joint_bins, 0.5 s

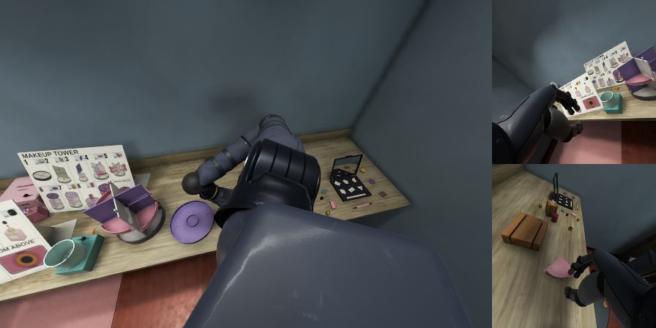R joints 13 68 -51 122 68 -107 -134, 223 -369 132, 6 -17 -98, -99 -15 -3, 24, tips 15 27 124, 24 66 126, 6 67 125, -10 40 66, -21 39 60. L joints 14 39 -5 130 49 -66 4, 510 200 361, 37 -21 -90, -78 46 -43, 22, tips 15 -29 124, 24 -65 125, 6 -65 125, -10 -41 66, -21 -39 60. Torso joints 833. Base. Head -73 50. Camera 72 -74 760, 18 -62 -76, -96 -29 0

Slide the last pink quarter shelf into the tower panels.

113 125 98 117 72 147 82 65 128 128 128 128 128 128 128 128 128 128 128 128 128 128 128 128 128 128 128 128 128 128 57 128 128 128 128 128 128 128 128 128 128 128 128 128 128 128 128 128 128 128 128 128
